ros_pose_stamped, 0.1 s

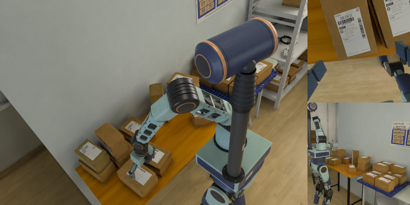R 308 338 943, 19 3 -98, 12 -99 0, 138. Base. Camera -341 616 2027, 61 -40 -68, -67 -73 -16
pose: {position: {x: 0.3084, y: 0.3381, z: 0.9435}, orientation: {x: -0.993, y: -0.061, z: -0.097, w: 0.008}}
gripper: {position: 0.1375}
base: {forward: 0.0000, left: 0.0000, turn_left: 0.000}

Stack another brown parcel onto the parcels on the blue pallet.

pose: {position: {x: 0.2940, y: 0.3509, z: 0.9245}, orientation: {x: -0.994, y: -0.056, z: -0.091, w: 0.007}}
base: {forward: 0.0000, left: -0.0002, turn_left: 0.000}
